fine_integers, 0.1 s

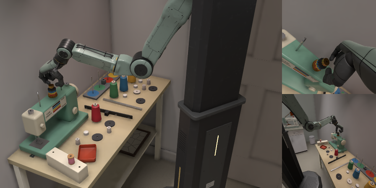R 503 471 274, 10 -14 -99, 80 60 0, 16, tips 20 32 128, 23 82 130, 8 53 89, -13 49 79. Base. Camera -919 764 1102, 74 -41 -54, -48 -88 0
50262,47110,27382,13431,26669,-1145,1569,2038,3238,12764,2278,8182,13041,794,5252,8943,-1332,4853,7943,0,0,0

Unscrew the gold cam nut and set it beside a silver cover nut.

48633,46346,27372,13438,26656,-1166,1750,2218,3087,12789,2261,8109,13049,792,5253,8954,-1336,4828,7871,-29,0,2
